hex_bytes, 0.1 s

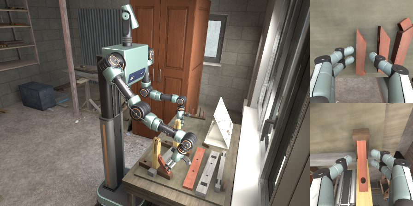R 111 808 936, -37 90 23, -55 -1 -84, 39, tips 0 -28 146, 12 28 147, -12 27 147. L 231 846 1470, 0 100 0, -48 0 -87, 31, tips 0 25 146, 12 -23 147, -12 -23 147. Base. Camera 915, 1 40 92, 100 -3 0

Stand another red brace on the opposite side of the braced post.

800800800800800800B218008008008008008008008008008057FF857800800800C598007DE8008008247FD8008257FC800800800
